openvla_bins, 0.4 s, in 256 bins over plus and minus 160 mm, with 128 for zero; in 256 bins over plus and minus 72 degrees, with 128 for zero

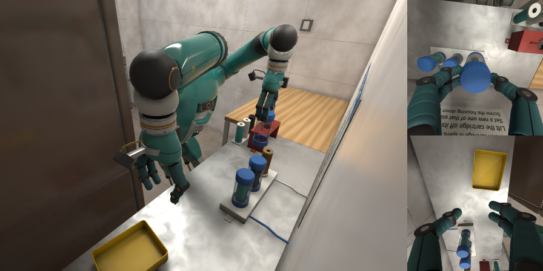R -84 111 421, -5 85 52, -78 -36 51, 49, tips 0 -33 146, 12 33 146, -12 33 146. L 213 -73 689, -5 85 52, 58 -40 71, 47, tips 0 34 145, 12 -30 146, -12 -31 146. Base. Camera 565, 5 -85 -52

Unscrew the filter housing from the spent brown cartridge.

128 128 128 128 128 128 100 128 128 128 128 128 128 128 128 128 107 131 149 127 147 140 65 128 128 128 128 128 128 128 128 128 128 128 128
